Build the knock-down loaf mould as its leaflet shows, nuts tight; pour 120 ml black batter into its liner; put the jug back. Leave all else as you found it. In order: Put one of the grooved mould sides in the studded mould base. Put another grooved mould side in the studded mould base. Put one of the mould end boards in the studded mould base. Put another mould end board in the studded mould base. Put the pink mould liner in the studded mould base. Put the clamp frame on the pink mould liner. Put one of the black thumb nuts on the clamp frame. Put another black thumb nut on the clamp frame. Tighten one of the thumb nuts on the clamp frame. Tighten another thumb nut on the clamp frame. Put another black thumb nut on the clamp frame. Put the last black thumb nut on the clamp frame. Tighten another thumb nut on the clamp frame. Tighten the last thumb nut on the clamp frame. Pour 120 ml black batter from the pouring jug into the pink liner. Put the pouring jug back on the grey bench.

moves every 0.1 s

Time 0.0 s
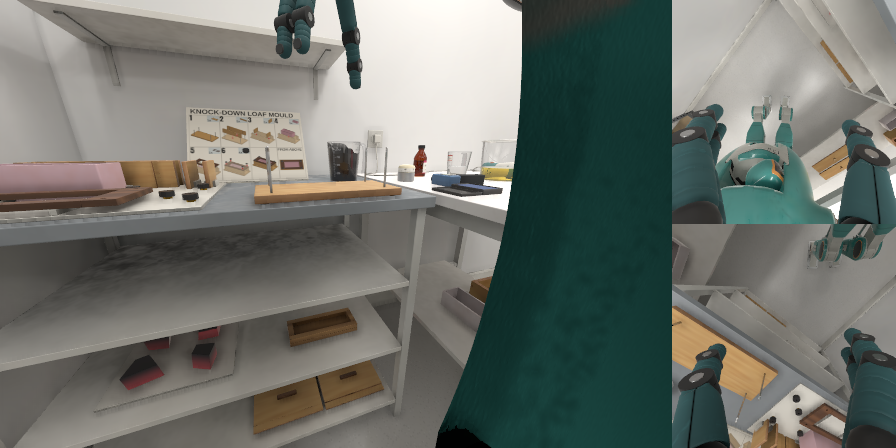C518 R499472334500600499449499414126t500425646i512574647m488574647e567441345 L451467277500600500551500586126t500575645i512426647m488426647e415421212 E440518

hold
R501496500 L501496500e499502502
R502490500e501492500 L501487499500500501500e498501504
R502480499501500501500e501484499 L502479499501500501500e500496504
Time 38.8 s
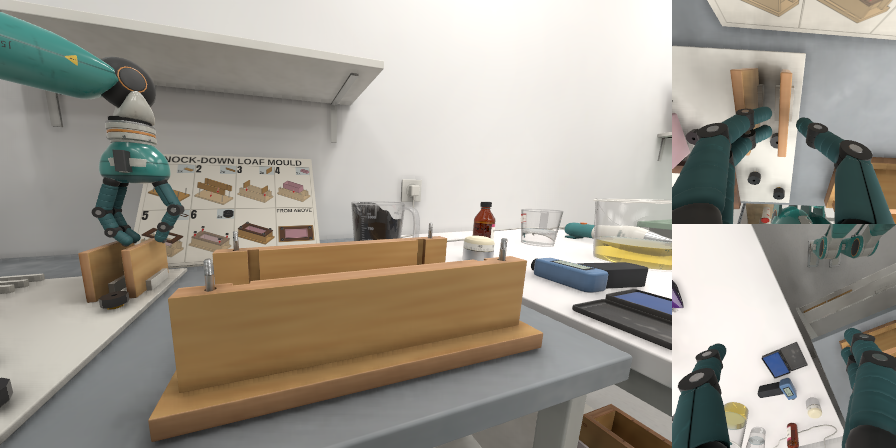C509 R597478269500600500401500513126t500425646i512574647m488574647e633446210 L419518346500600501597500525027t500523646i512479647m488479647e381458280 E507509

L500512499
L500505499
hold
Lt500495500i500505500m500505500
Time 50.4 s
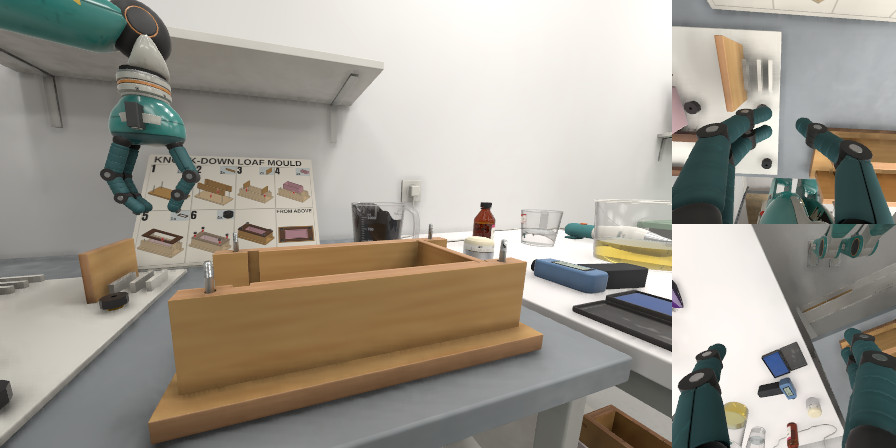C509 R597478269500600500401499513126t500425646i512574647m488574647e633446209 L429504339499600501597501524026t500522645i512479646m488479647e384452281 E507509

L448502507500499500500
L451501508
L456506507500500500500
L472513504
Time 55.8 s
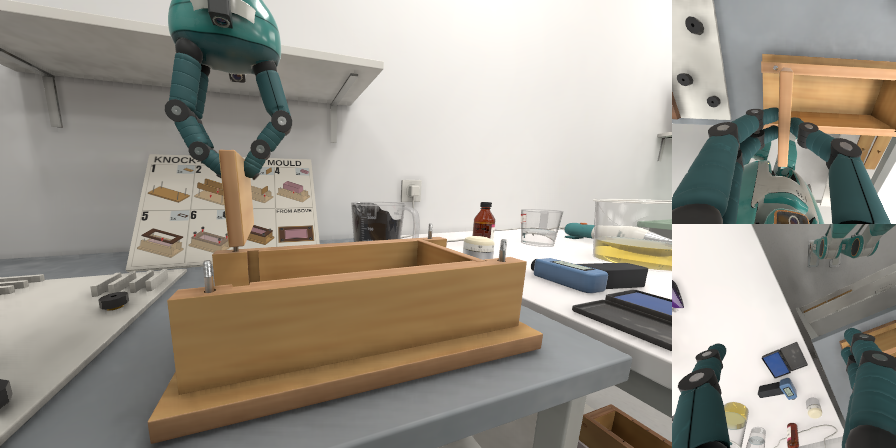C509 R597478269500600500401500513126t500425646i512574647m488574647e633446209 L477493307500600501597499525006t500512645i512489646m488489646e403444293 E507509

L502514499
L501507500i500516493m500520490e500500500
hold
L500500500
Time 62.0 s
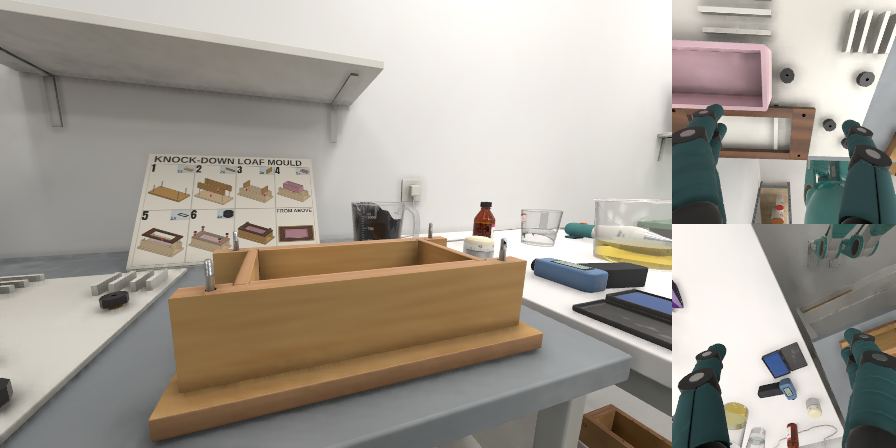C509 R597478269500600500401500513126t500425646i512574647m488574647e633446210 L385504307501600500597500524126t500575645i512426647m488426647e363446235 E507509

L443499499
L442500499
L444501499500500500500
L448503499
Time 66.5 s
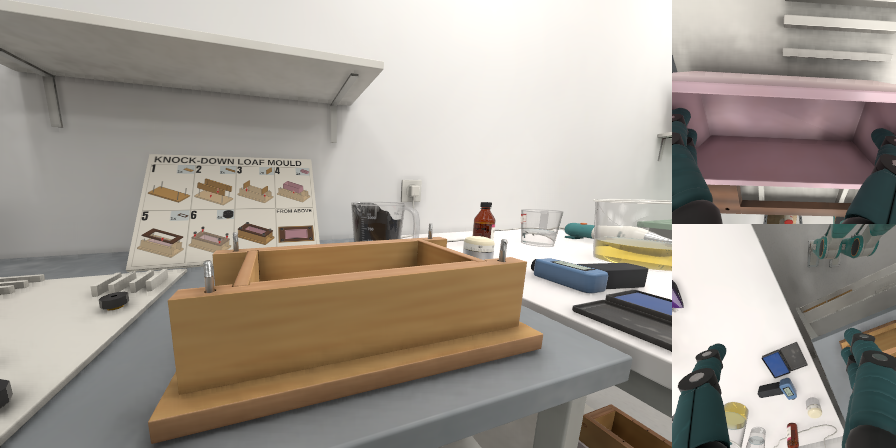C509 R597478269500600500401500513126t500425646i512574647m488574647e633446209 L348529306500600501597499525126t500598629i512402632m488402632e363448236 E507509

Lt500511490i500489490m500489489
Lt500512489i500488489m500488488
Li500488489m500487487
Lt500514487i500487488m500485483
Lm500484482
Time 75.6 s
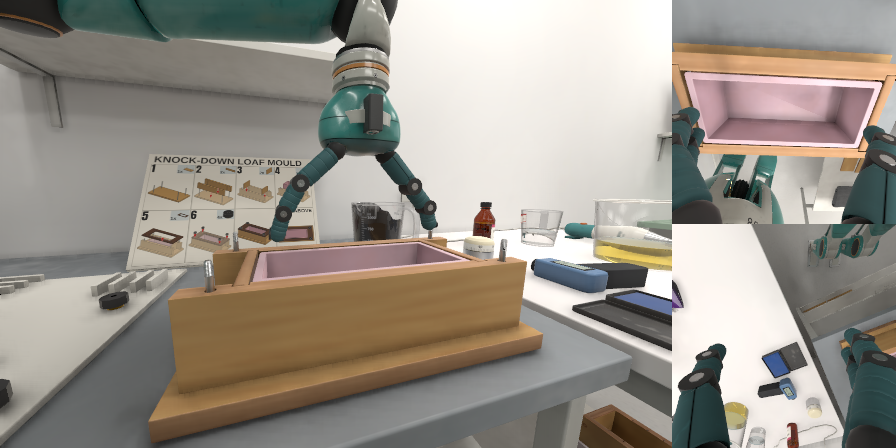C509 R597478269500600500401500513126t500425646i512574647m488574647e633446209 L507510314502600501597498524126t500593634i512408635m488408635e432453304 E507509

L474475499500491500500
L458487497499487500500
L447495496499484500500
L443499494499482500500
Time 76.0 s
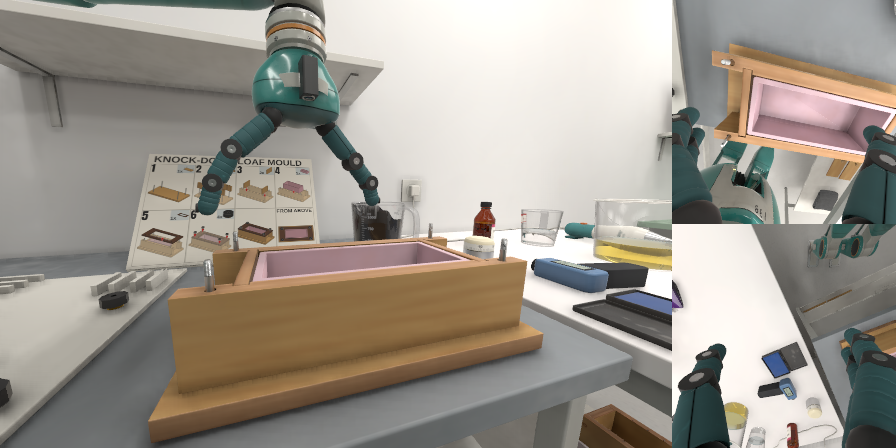C509 R597478269500600500401499513126t500425646i512574647m488574647e633446209 L488503313502600501590498544126t500593634i512408635m488408635e416449300 E507509

L443500493500482500500
L444500491500482501500
L444500490499482501500e453495468
L443500489499482500500
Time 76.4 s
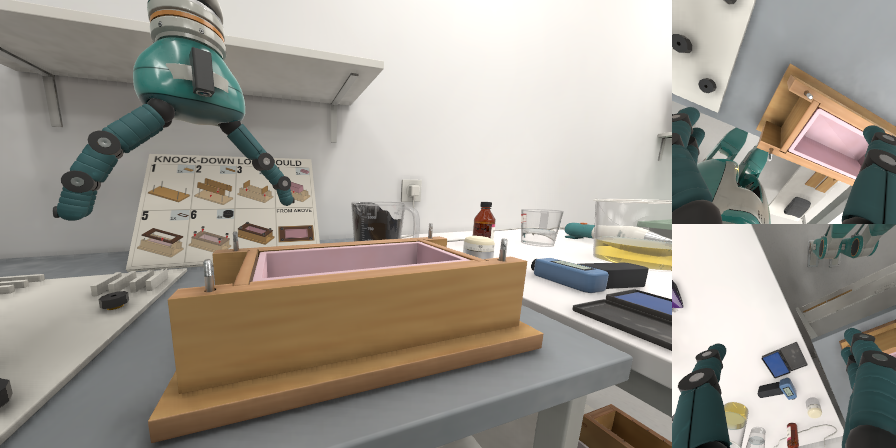C509 R597478269499600500401499513126t500425646i512574647m488574647e633446209 L463503310502600501575498566126t500593634i512408635m488408635e394448288 E507509

L444500489499483500500
L444500487499483501500
L445500486499482501500
L445500485500482501500
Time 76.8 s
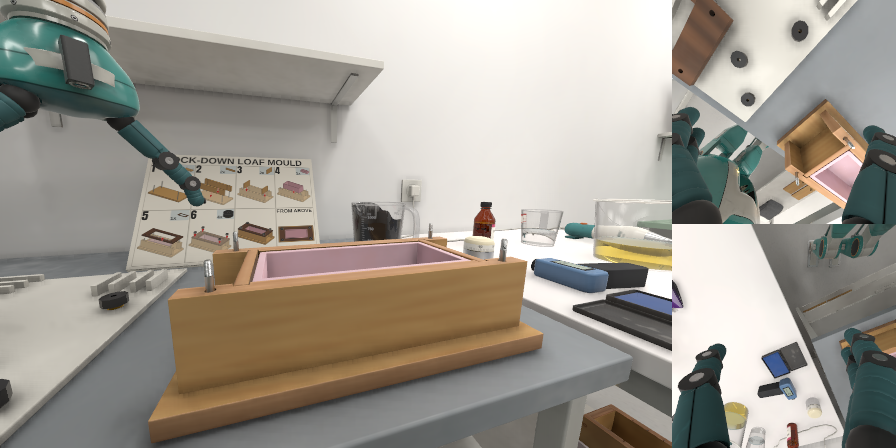C509 R597478269499600500401499513126t500425646i512574647m488574647e633446209 L439503304501600501555498584126t500593634i512408635m488408635e375448268 E507509

L445500484500482500500
L446499483500482500500
L447499482499482500500
L447500481499482501500
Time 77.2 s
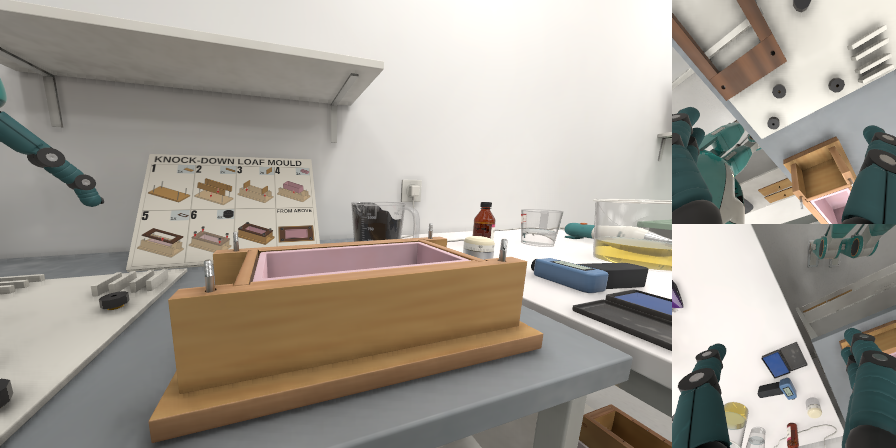C509 R597478269499600500401499513126t500425646i512574647m488574647e633446209 L415503297502600501530498595126t500593634i512408635m488408635e365447244 E507509

L447500480499482501500e492499446
L447500479500483501500e496501448
L447500478500483500500
L447500476500482500500
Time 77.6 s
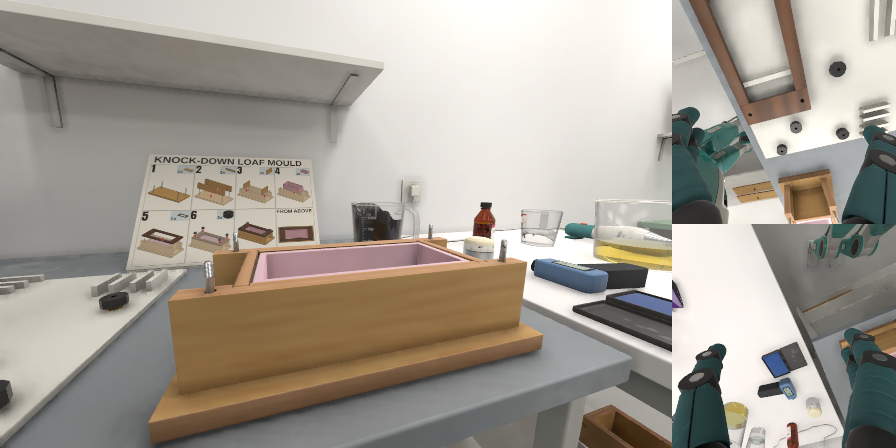C509 R597478269499600500401499513126t500425646i512574647m488574647e633446209 L392503288501600501504499600126t500593634i512408635m488408635e363447220 E507509

L449500475500482501500
L450501475499482501500e508501462
L453503475499482501500e508502467
L464509480500486501500e506502476
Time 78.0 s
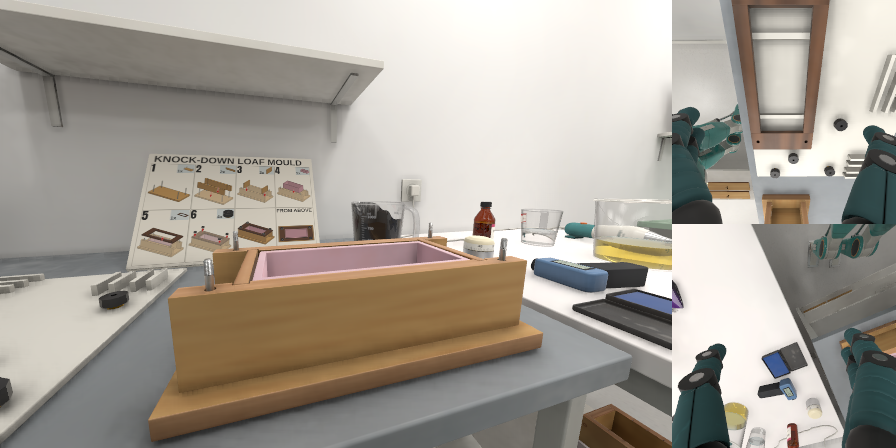C509 R597478269500600500401500513126t500425646i512574647m488574647e633446209 L371504277500600501477499597126t500593634i512408635m488408635e366446203 E507509

L480517489
L493519497
L498512500
L499505500
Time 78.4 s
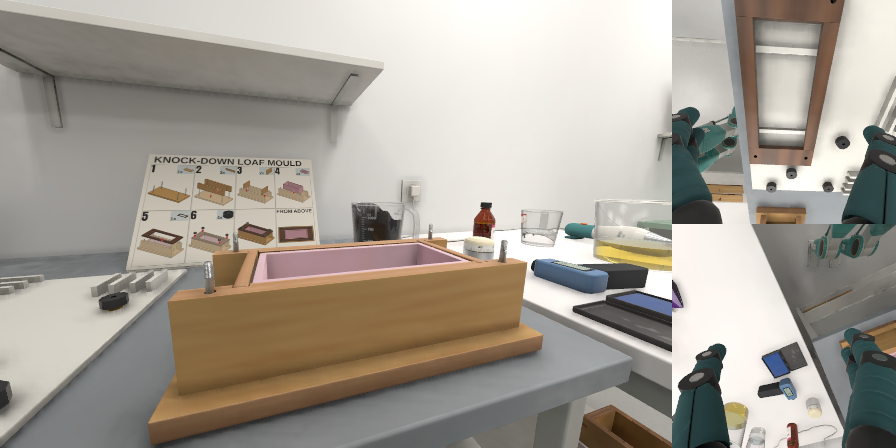C509 R597478269500600500401500513126t500425646i512574647m488574647e633446209 L368511276500600501475499597126t500593634i512408635m488408635e367447200 E507509

L500502500500500500500
hold
hold
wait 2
L500512500
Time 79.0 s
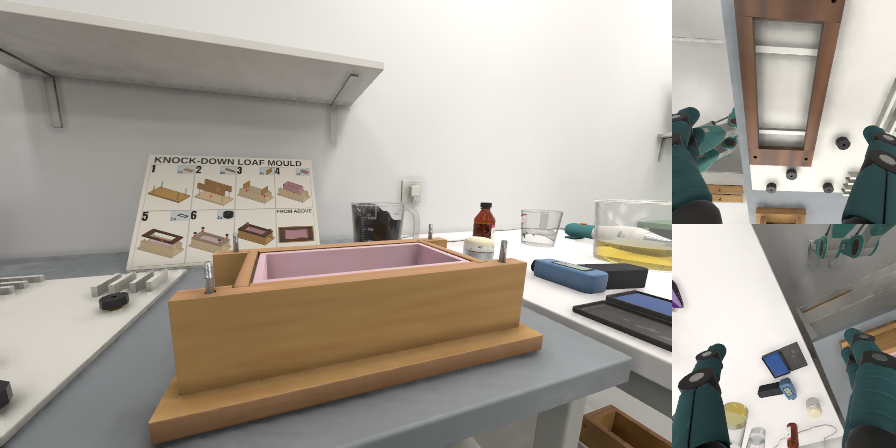C509 R597478269500600500401500513126t500425646i512574647m488574647e633446209 L368511276500600501475499597126t500593634i512408635m488408635e367447200 E507509

L499525500
L499531501499500500500
L499531501499500501500e497503508
L500530500
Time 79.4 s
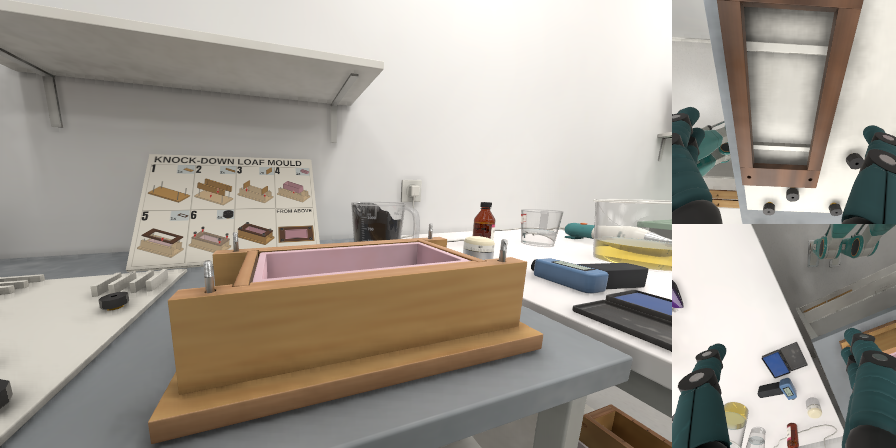C509 R597478269500600500401500513126t500425646i512574647m488574647e633446209 L367524276499600500475500597126t500593634i512408635m488408635e366446203 E507509

L500529500
L500526500
L500522500
L500512500
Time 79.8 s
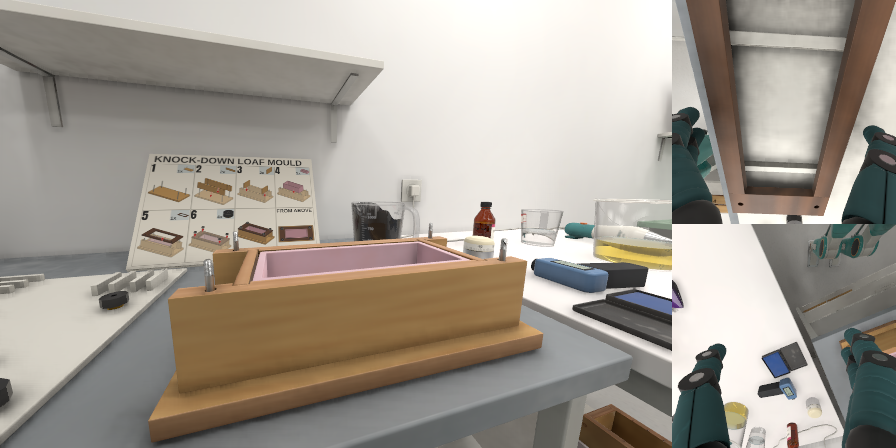C509 R597478269500600500401500513126t500425646i512574647m488574647e633446209 L368534276499600500475500597126t500593634i512408635m488408635e365446207 E507509

hold
hold
Lt500495504i500504503m500504503
Lt500487509i500511508m500511508
Lt500487509i500513509m500513509
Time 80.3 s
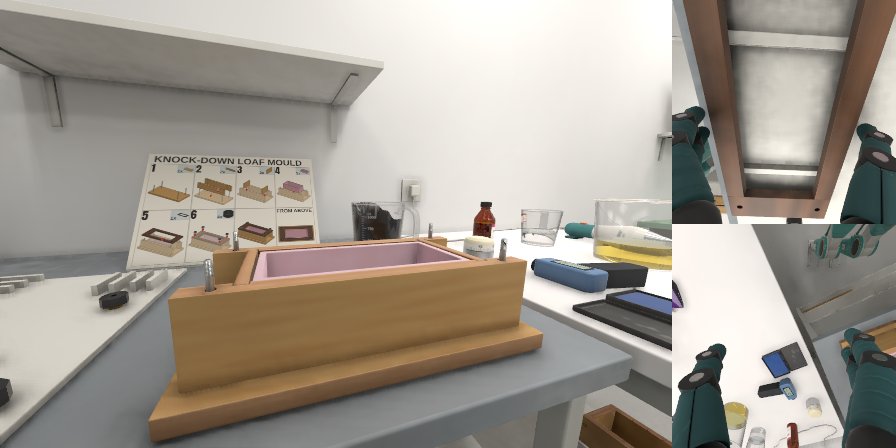C509 R597478269500600500401500513126t500425646i512574647m488574647e633446209 L368535276499600500475500597126t500585640i512414640m488414640e365446207 E507509

Lt500496502i500503502m500503502
Lt500490504i500508503m500508503
L500501500t500481507i500514505m500514505
Lt500474509i500519507m500519507
Lt500474508i500519507m500519507
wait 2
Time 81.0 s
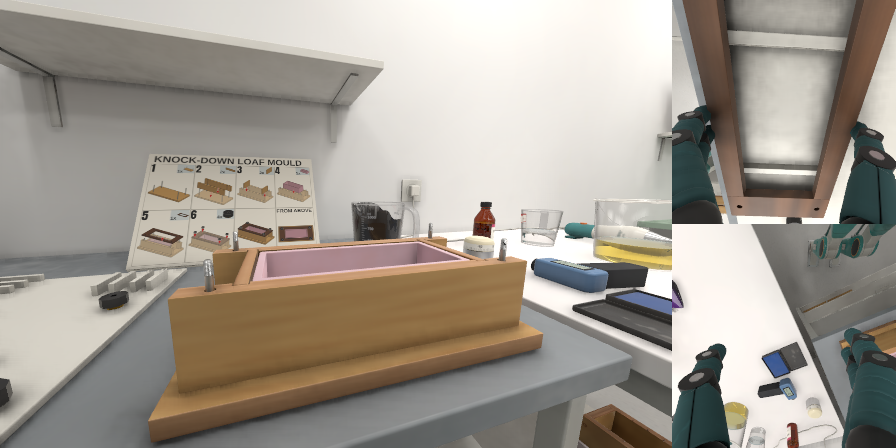C509 R597478269500600500401500513126t500425646i512574647m488574647e633446209 L367535276499600500475499597126t500580642i512418641m488418641e365446207 E507509

L500490499
L500477500e502502490
L500465501e502503488
L500458501
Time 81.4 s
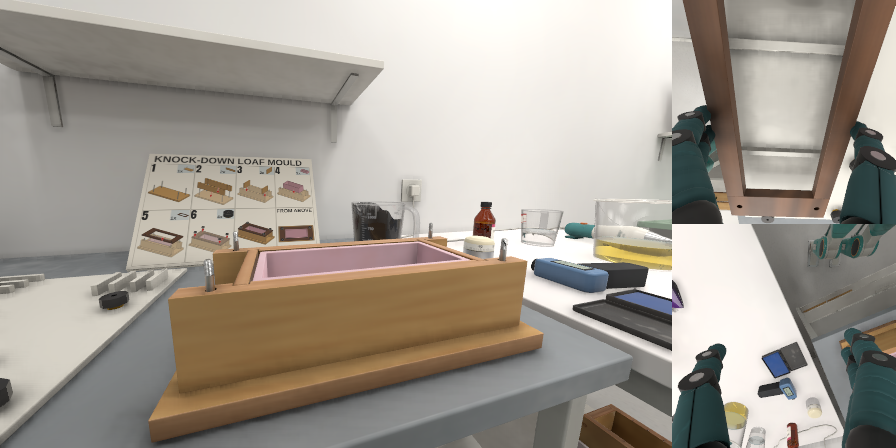C509 R597478269500600500401500513126t500425646i512574647m488574647e633446209 L367526276499600500475500597126t500580642i512418641m488418641e366447204 E507509

L500456500
L501457501t500477508
L508464505e499500502
L519472511e496501510
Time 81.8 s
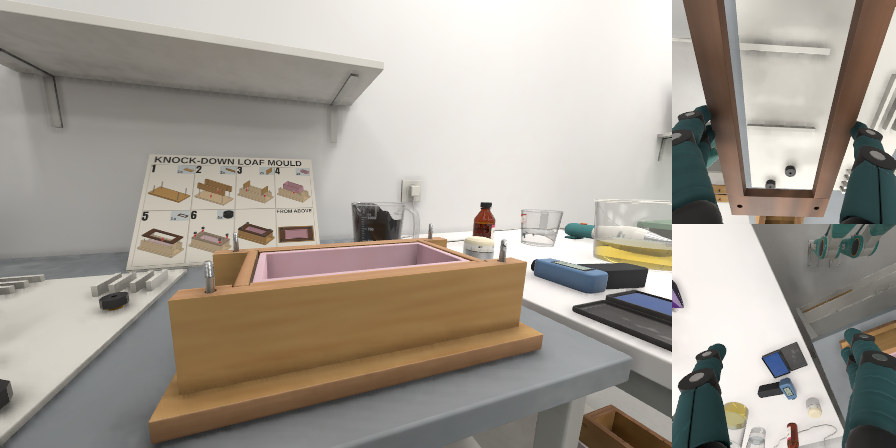C509 R597478269500600500401500513126t500425646i512574647m488574647e633446209 L369509277499600500475499597126t500581642i512418641m488418641e366446201 E507509

L533484518t500478507i500517506m500517506e494500521
L544495523e493499531
L549499525e493499538
L551499525t500477508i500519507m500519507e494499543
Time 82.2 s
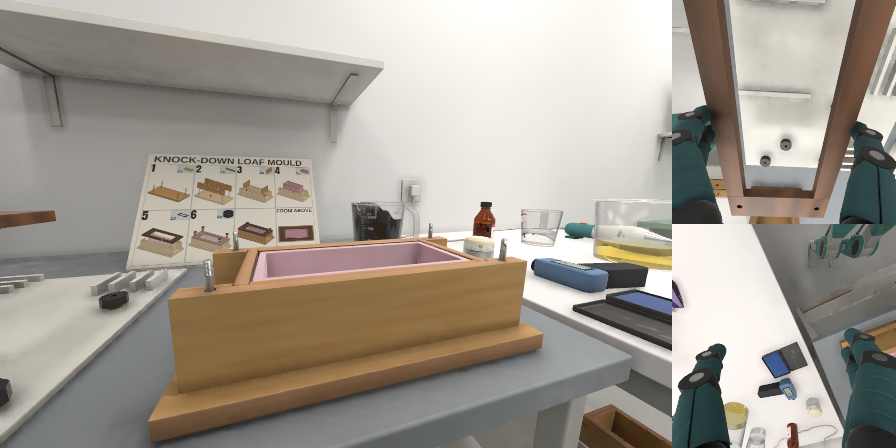C509 R597478269500600500401500513126t500425646i512574647m488574647e633446209 L386504285499600500475500597126t500581642i512418641m488418641e364446214 E507509

L551499523e496500546
L551500522e499502549
L552500521
L552500520
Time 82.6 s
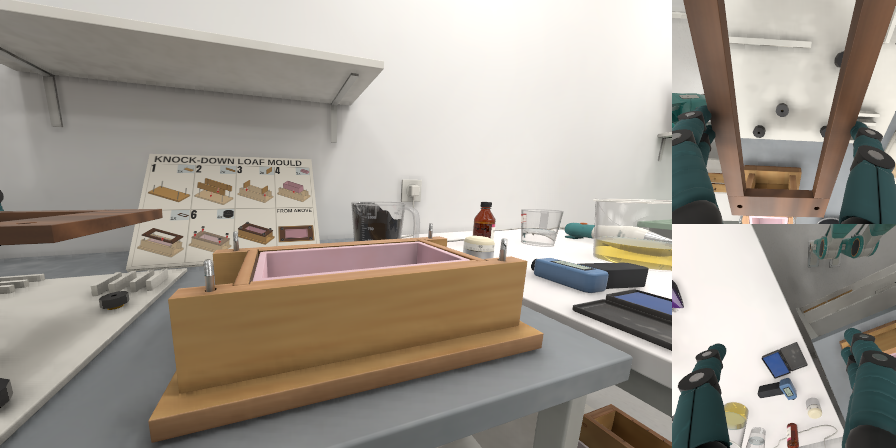C509 R597478269500600500401500513126t500425646i512574647m488574647e633446209 L411504296499600500475500597126t500581642i512418642m488418641e363446235 E507509

L552499519
L552499518
L552499517
L553500516e526502553
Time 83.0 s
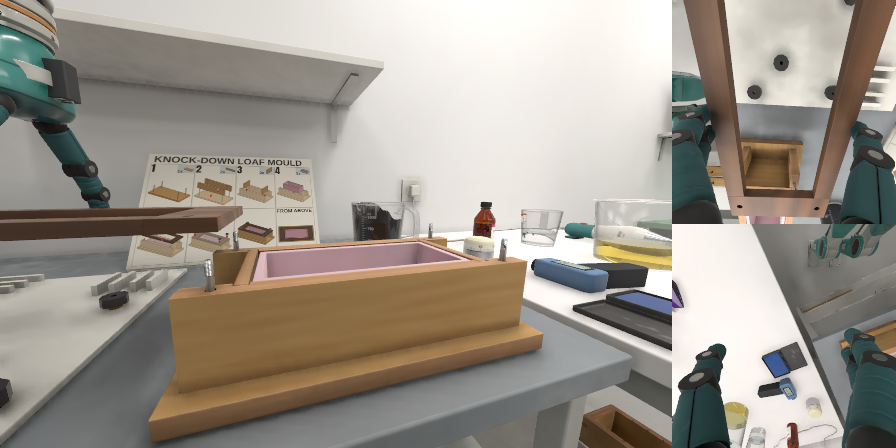C509 R597478269500600500401500513126t500425646i512574647m488574647e633446209 L434504303499600500475500597126t500581642i512418642m488418641e370448260 E507509

L553500515e531499550
L554499514
L554500512
L554500511
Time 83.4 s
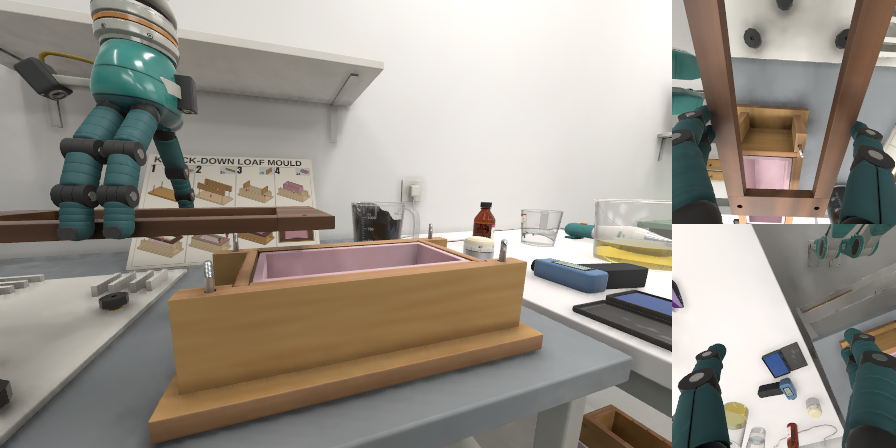C509 R597478269500600500401500513126t500425646i512574647m488574647e633446209 L458505309499600500475500597126t500581642i512418642m488418641e385449281 E507509

L554500510
L555499510
L555499509501501500500e549498528
L556499507e552497524
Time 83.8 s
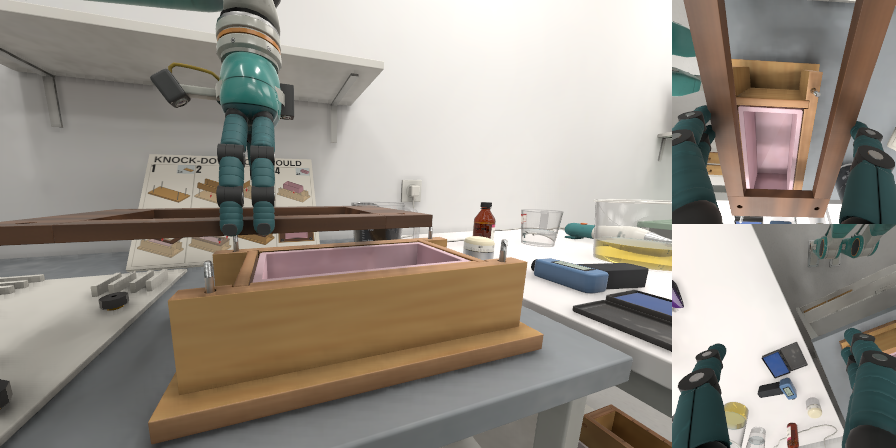C509 R597478269500600500401500513126t500425646i512574647m488574647e633446209 L482505313499600500475500597126t500581642i512418642m488418641e406449295 E507509

L556499506e550498519
L554501505
L546503504
L535505502
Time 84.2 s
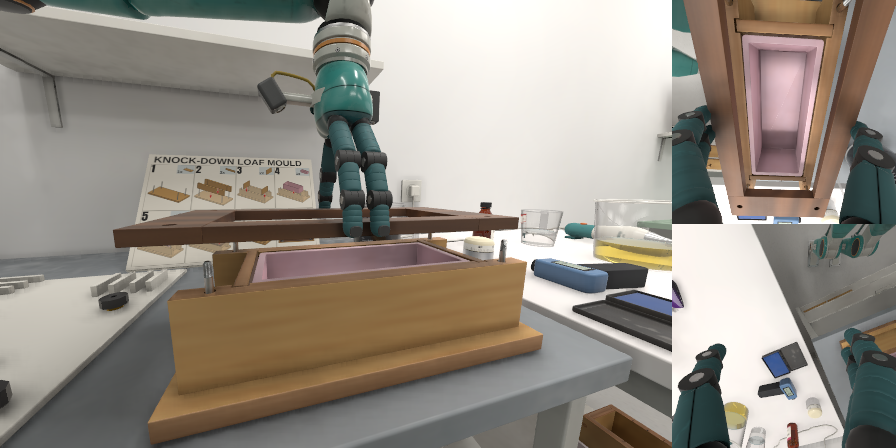C509 R597478269500600500401500513126t500425646i512574647m488574647e633446209 L503506314499600500476500597126t500581642i512418642m488418641e428449302 E507509

L520504501
L510502500
hold
hold
hold
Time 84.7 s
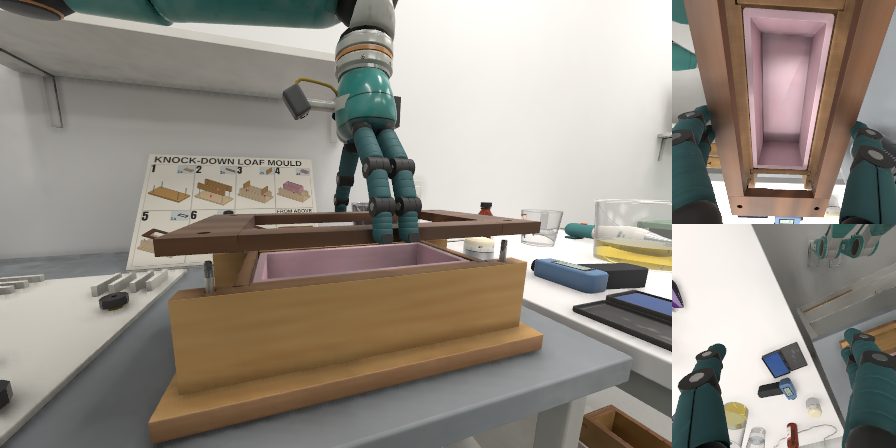C509 R597478269500600500401500513126t500425646i512574647m488574647e633446209 L507507314500600500476500597126t500581642i512418642m488418641e433450303 E507509

hold
hold
L500502501
L501504501
L501505501
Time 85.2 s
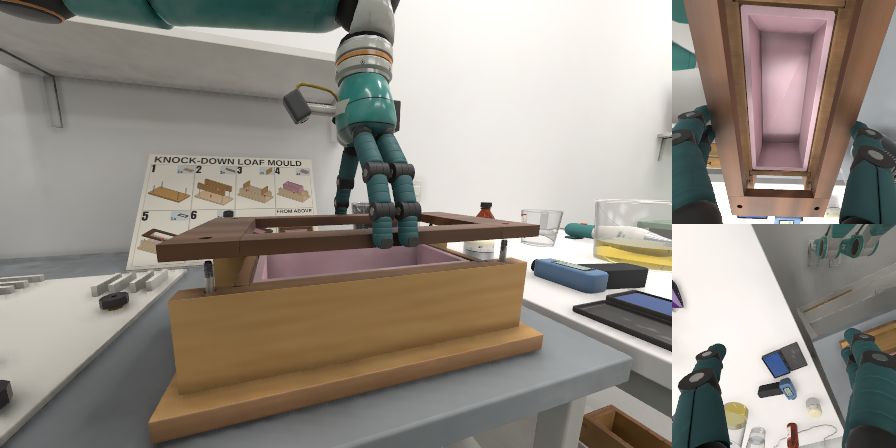C509 R597478269500600500401500513126t500425646i512574647m488574647e633446209 L507508315500600500476500597126t500581642i512418642m488418641e433451303 E507509

L500505500
L500506500
L500506500
Li500520507m500520507
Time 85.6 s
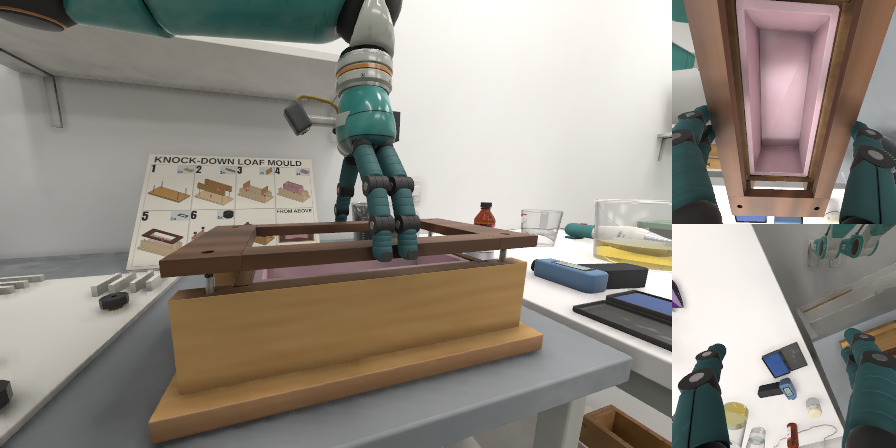C509 R597478269500600500401500513126t500425646i512574647m488574647e633446209 L507511315500600500476500597126t500581642i512418642m488418641e433452304 E507509

hold
hold
L500505499
L500511499
L500511500
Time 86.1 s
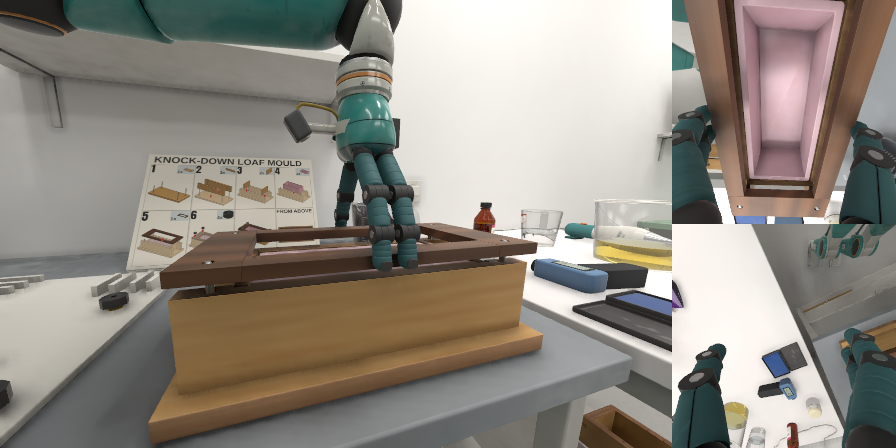C509 R597478269500600500401500513126t500425646i512574647m488574647e633446209 L508513314500600500476500597126t500581642i512418642m488418642e433454304 E507509

L500507500
L500504500
hold
hold
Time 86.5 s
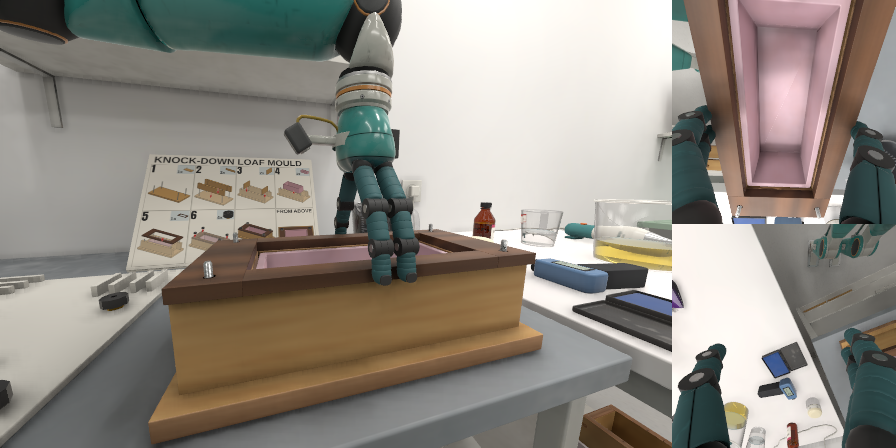C509 R597478269500600500401500513126t500425646i512574647m488574647e633446209 L508515315500600500476500597126t500581642i512418642m488418642e433455304 E507509

Lt500488504i500510504m500510504
Lt500499500i500500501m500500501
Lt500501499i500498499m500498499
L500500500t500502499i500498498m500498498
Lt500504498i500497497m500497497
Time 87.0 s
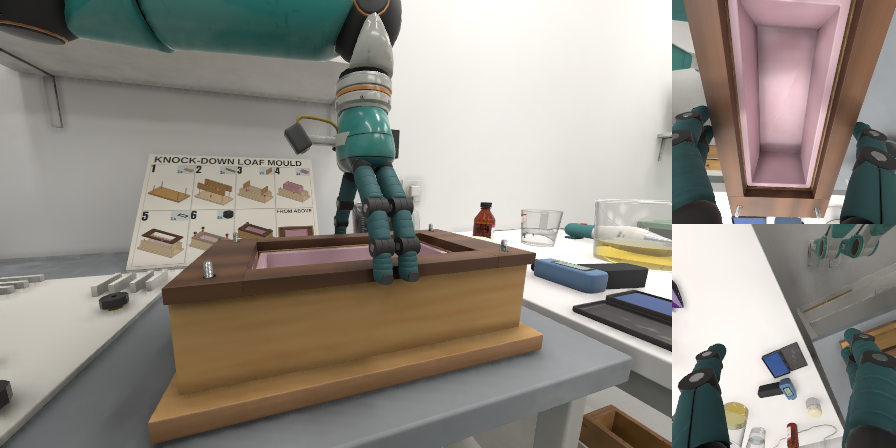C509 R597478269500600500401500513126t500425646i512574647m488574647e633446209 L508515315500600500476500597126t500584640i512416640m488416640e433455304 E507509

Lt500509494i500493495m500493495
hold
Lt500505496i500497498m500497498
Li500499499m500499499
hold
